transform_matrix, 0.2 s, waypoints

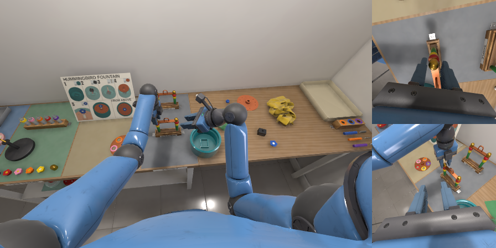R 477 -48 350, 39 66 -64, 86 -50 0, 33. L 642 106 158, 0 0 -100, 94 -35 0, 33. Base. Camera 101 -8 891, 56 -6 -83, -11 -99 0
right matrix: 0.322 0.864 0.388 0.477 0.553 -0.504 0.664 -0.048 0.769 0.001 -0.639 0.350; gripper: 0.033
left matrix: 0.348 0.937 0.002 0.642 0.937 -0.348 -0.005 0.106 -0.004 0.003 -1.000 0.158; gripper: 0.033
base: 0.000 0.000 0.000

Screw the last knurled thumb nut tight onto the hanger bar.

left matrix: -0.090 0.996 0.004 0.642 0.996 0.090 -0.003 0.106 -0.004 0.003 -1.000 0.158
